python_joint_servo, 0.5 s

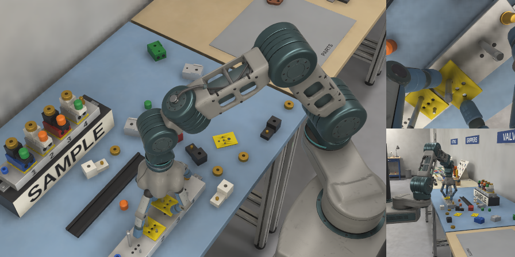R joints 39 -94 28 95 0 58 -126, 428 233 70, 0 0 -100, -100 -1 0, 39, tips 0 -28 156, 97 0 156, 0 31 157, -98 0 155. Torso joints 576. Base. Camera -19 742 1149, 37 -52 -77, -82 -57 0
arm.servo_j([0.683, -1.640, 0.480, 1.651, 0.004, 1.014, -2.200])
arm.gripper.move(0.039)
arm.move_thumb(0.000, -0.028, 0.156)
arm.move_index(0.097, 0.000, 0.156)
arm.move_middle(0.000, 0.031, 0.157)
arm.move_ring(-0.098, 0.000, 0.155)
torso.move(0.576)
base.move(0.000, 0.000, 0.000)

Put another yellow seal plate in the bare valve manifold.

arm.servo_j([0.689, -1.645, 0.526, 1.677, 0.003, 0.938, -2.199])
arm.gripper.move(0.024)
arm.move_thumb(0.000, -0.016, 0.152)
arm.move_middle(0.000, 0.010, 0.149)
arm.move_ring(-0.097, 0.000, 0.155)
